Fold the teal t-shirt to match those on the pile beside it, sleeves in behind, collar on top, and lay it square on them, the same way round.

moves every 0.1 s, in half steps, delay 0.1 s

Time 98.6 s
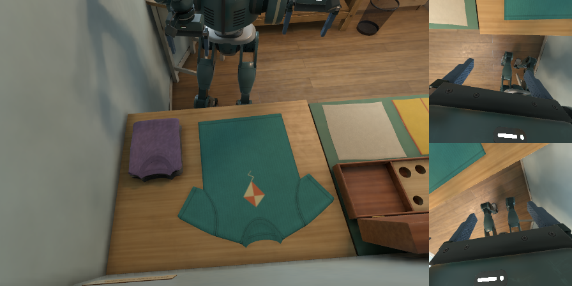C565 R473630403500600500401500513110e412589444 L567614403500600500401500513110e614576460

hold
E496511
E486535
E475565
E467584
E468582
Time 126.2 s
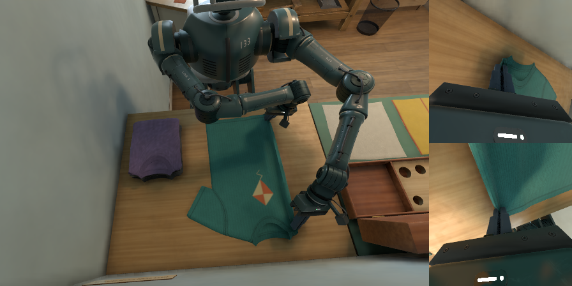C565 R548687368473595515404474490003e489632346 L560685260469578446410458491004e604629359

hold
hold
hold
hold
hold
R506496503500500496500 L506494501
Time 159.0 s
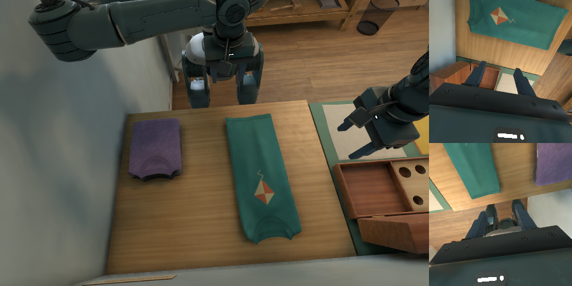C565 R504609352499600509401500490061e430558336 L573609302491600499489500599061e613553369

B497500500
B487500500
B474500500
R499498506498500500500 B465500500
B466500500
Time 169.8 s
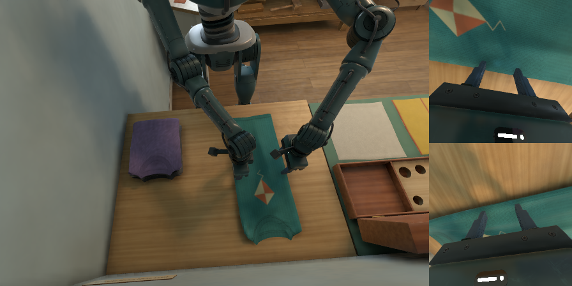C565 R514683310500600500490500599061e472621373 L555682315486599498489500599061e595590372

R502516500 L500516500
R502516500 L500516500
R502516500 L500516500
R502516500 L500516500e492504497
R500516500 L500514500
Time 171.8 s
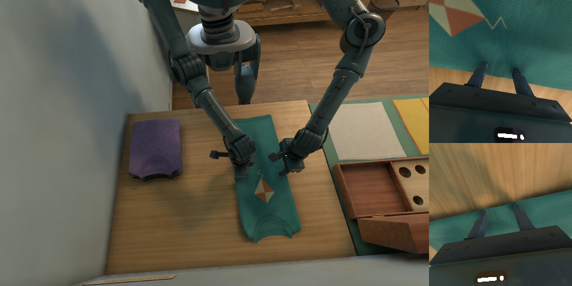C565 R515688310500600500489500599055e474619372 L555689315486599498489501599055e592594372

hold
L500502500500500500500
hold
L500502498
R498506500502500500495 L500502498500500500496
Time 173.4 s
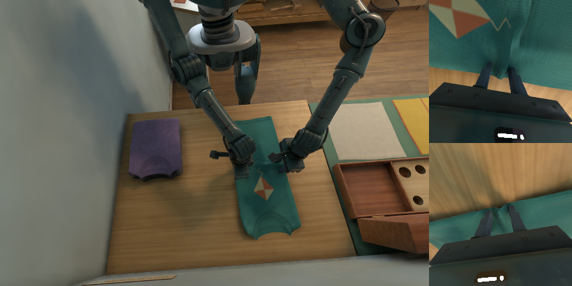C565 R515688310500600499489501599036e474620372 L555689315486599498490500599037e592594372

R498506502502500500496 L500502498500500500495
hold
hold
hold
R498506502500500502495 L500502500500500500495
hold
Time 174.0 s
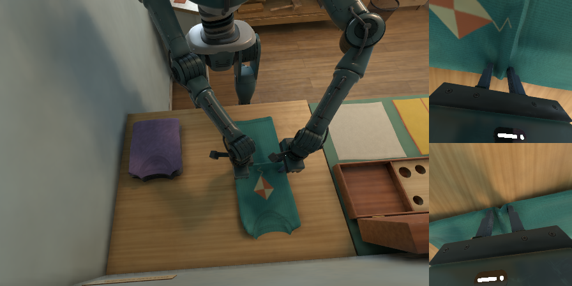C565 R515688310501600500489500599032e474619372 L555689315487599498490500599032e592594372

hold
R498506502502500500495 L500504500500500500495
hold
hold
R498506500500500500495 L500502500502500500496
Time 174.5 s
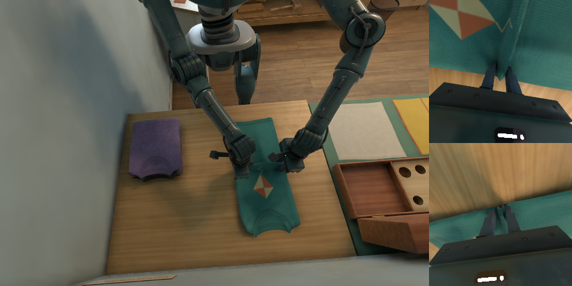C565 R515688311500600500489500599023e474619372 L555689315487599498490501599022e592594372

hold
hold
R498506502
R498506502500502502494 L500504500500500500494
hold
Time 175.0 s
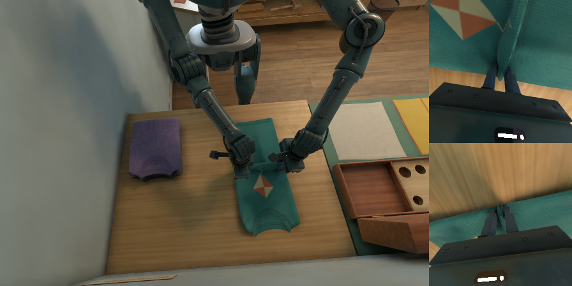C565 R515688310500600500489500599014e474619372 L555688315486599499489500599014e592594372

hold
hold
R498506502502500500496 L500504500500500500496
R498506502502500500504
R498506500500500500508
hold
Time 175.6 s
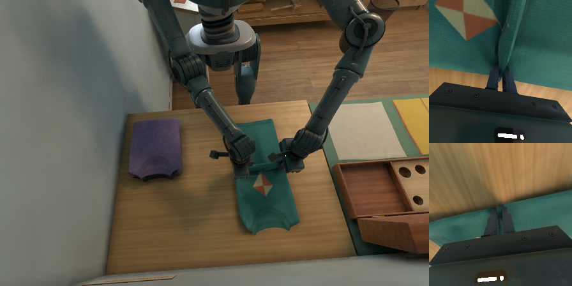C565 R515688311500600500490500599010e474619372 L555688315487599498489500599010e592594372

R498506502500500500492 L500504500500500500497
R498506502502500500496 L500504500500500500497
hold
hold
R498506500500500502500
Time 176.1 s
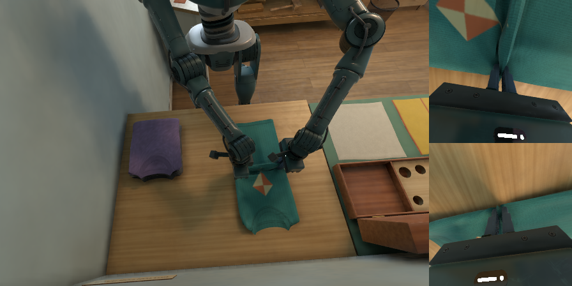C565 R515688311501600500489500599009e474620372 L555688315487599498489500599008e592594372

hold
hold
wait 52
R498498500 L502496498
R498490500 L502488498
R498484500 L500482498
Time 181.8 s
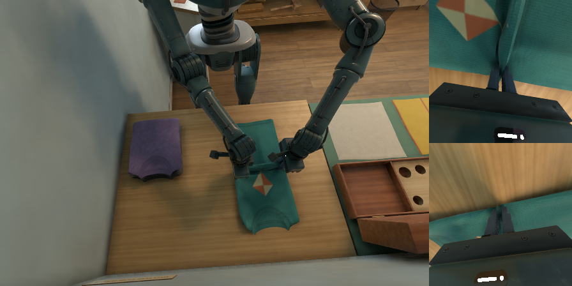C565 R515688311500600500489500599009e474620372 L555688315487599498490500599008e592594372

R498478500498500500500 L500478500498500502500
R500476498 L500474498
R500476498498502500500 L500474498498500500500
R500472498496502500500 L500474498498500500500
R500472500 L500470498496500500500
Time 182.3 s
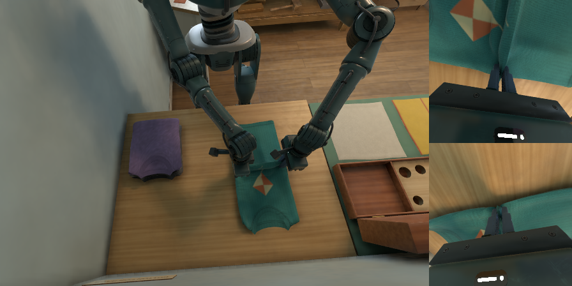C565 R515682310500600499489501599009e472621373 L555682314486599497489502599007e595590372

R502468500496500502500 L500468498496500502500e514472502
R500468498496500502500 L500470500496500502500e514474502
R500468498496500500500 L500468500496500500500
R500466498494500499500 L500466498494500499500
R500466498494500499500 L500464498494500501500
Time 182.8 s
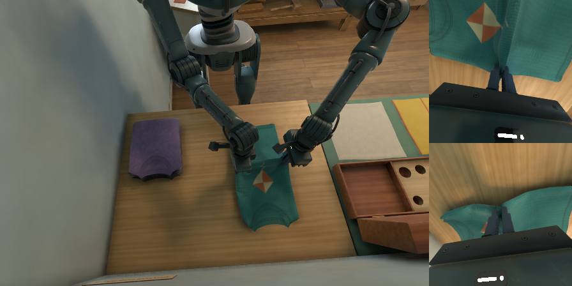C565 R515673310500600494489506599009e471624374 L555673314486599493489505599007e599583373

R500466498492500499500e490502499 L500464498492500501500
R500464498490500501500e488504499 L500462498490500501500
R500462498490500501500 L498462498490502501500
R500462498490502499500 L500462498490500501500
R500462498488502499500 L500462498488500501500
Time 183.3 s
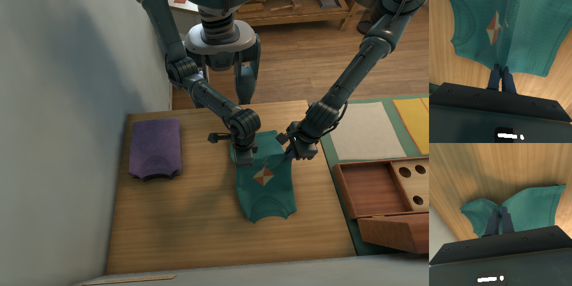C565 R515663309500599486489514598009e469625374 L555663313485598485490514599007e605577376

R500462498488500501500 L500462498488500501500
R500462496488500501500 L500462498488500501500
R500462496488500501500e500500500 L500462498488502501500e515474512
R500462498488500501500e496500500 L500462498488502501500
R500460498488500499500 L500460498490500501500
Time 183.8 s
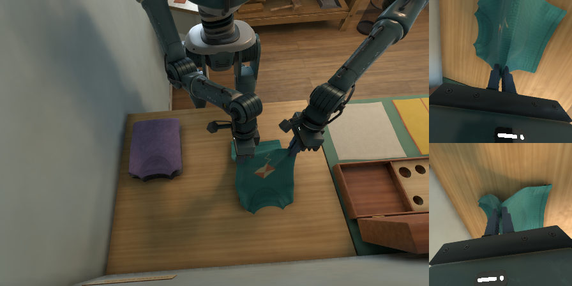C565 R515653309500597475490525596009e468626375 L555652313485595474490525596007e609571379

R500460496488500499500 L500462498490500501500
R500462496490502501500 L500462496488500501500
R500462498490502501500 L500462496488500501500
R502462498488500499500 L500462496488502501500
R500464496488500499500 L500464498490502501500
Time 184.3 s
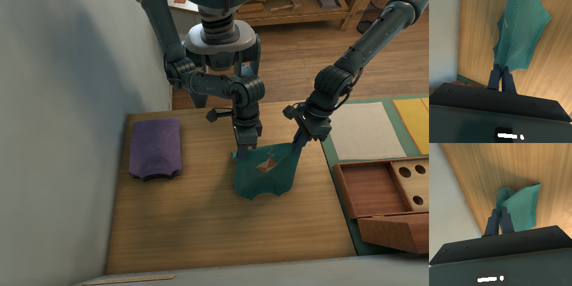C565 R515642308500594465490535593009e468625374 L556642312484592463490535593007e613566383

R500466496488500501500 L500464498490500501500
R500466498488500501500 L500464496488500501500
R500466498490500501500 L500466498488502501500
R500468496490500499500 L500468498490502501500e507484511
R500468496490500499500 L498470498490500501500
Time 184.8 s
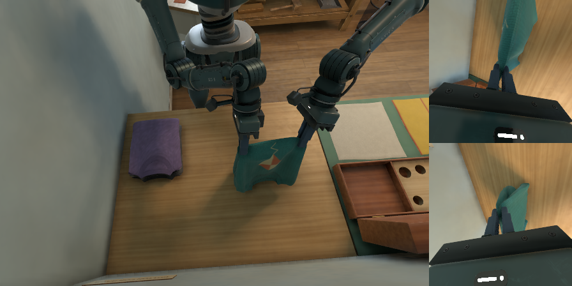C565 R515632307500589455490545589008e468624373 L556632311483587454491545589007e617563387

R498470498490502499500 L500472498490500501500
R500472498490502499500 L500472498492500501500
R502474498490500501500e495494491 L500474498492500501500
R502476498492500501500 L500476498492502499500
R500478498492500499500 L500476496492502499500
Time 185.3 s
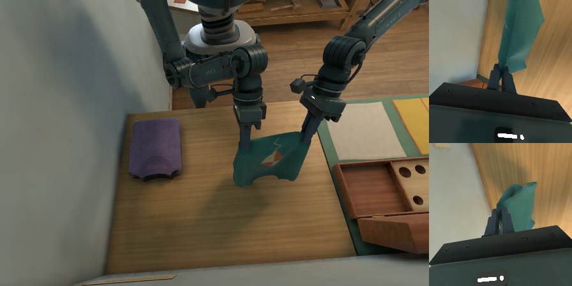C565 R515624307501585447491553584008e467623372 L555624311482583447491553585007e618560390

R500480498492500499500 L500478498492500501500
R498482498494500499500 L500482500494500501500
hold
L500498498
R500500500
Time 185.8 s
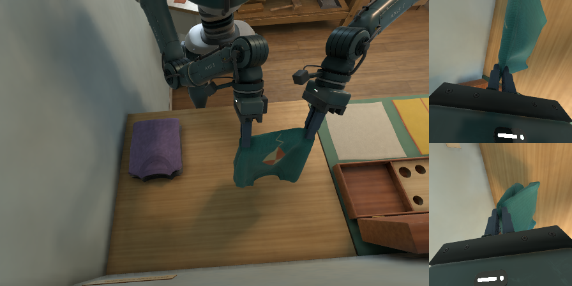C565 R515619306501582443491557582008e467622371 L556619310482579442491557581007e620559392

L500500500
hold
hold
hold
hold
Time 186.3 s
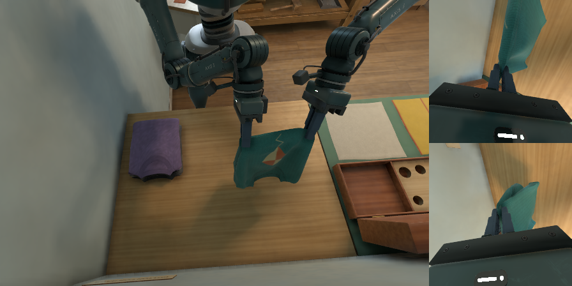C565 R515619306501582443491557582008e467622371 L556619310482580442491557582007e620559392

hold
R492500497 L494500499
R484500496 L484500496
R472502495498500502500 L472500495498500500500
R460502494 L460502494
